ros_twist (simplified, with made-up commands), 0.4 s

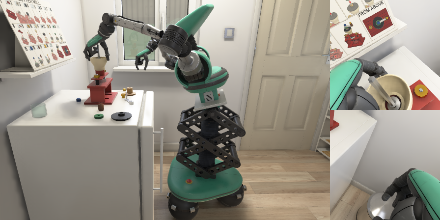R 459 -104 961, -2 15 -99, 98 20 1, 17, tips 15 24 124, 15 70 125, 7 43 74, -10 41 66, -21 39 60. L 579 281 1071, 1 -29 -96, -100 -4 0, 80, tips 15 -1 124, 24 -96 126, 6 -96 125, -10 -43 56, -22 -42 50. Base. Camera 56 1368 1219, 15 -93 -35, -99 -16 2

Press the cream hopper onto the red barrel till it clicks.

right_twist: {linear: {x: 0.000, y: 0.000, z: 0.000}, angular: {x: 0.00, y: 0.00, z: 0.00}}
right_gripper: {position: 0.017}
right_thumb: {thumb_x: 0.000, thumb_y: 0.000, thumb_z: 0.000}
right_index: {index_x: 0.000, index_y: 0.000, index_z: 0.000}
right_middle: {middle_x: 0.000, middle_y: 0.000, middle_z: 0.000}
right_ring: {ring_x: 0.000, ring_y: 0.000, ring_z: 0.000}
right_little: {little_x: 0.000, little_y: 0.000, little_z: 0.000}
left_twist: {linear: {x: 0.000, y: 0.000, z: 0.000}, angular: {x: 0.00, y: 0.00, z: 0.00}}
left_gripper: {position: 0.087}
left_thumb: {thumb_x: 0.000, thumb_y: 0.021, thumb_z: -0.002}
left_index: {index_x: -0.001, index_y: -0.016, index_z: -0.002}
left_middle: {middle_x: 0.000, middle_y: -0.018, middle_z: 0.000}
left_ring: {ring_x: 0.000, ring_y: 0.002, ring_z: 0.004}
left_little: {little_x: -0.001, little_y: 0.000, little_z: 0.003}
cmd_vel: {linear: {x: 0.000, y: 0.000}, angular: {z: 0.000}}
